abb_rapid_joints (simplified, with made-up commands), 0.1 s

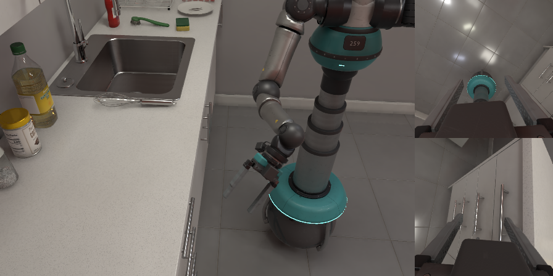R joints 27 19 -17 83 -16 -81 2, 539 -343 870, 47 -56 -68, 0 -77 63, 80. L joints 109 49 -89 90 -77 105 -102, 430 228 1142, 0 -1 -100, 59 -81 1, 80. Torso joints 282. Camera 1187 -376 1631, -77 -7 -64, -9 100 0
T_ROB_R: MoveAbsJ [26.8,19.3,-17.2,82.6,-16.4,-81.2,2.0], v10, fine, tool0;
T_ROB_R: g_MoveTo 80.0;
T_ROB_L: MoveAbsJ [109.3,49.3,-89.4,89.7,-77.1,104.8,-101.8], v10, fine, tool0;
T_ROB_L: g_MoveTo 80.0;
Set_torso [281.6];

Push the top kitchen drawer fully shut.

Stop;
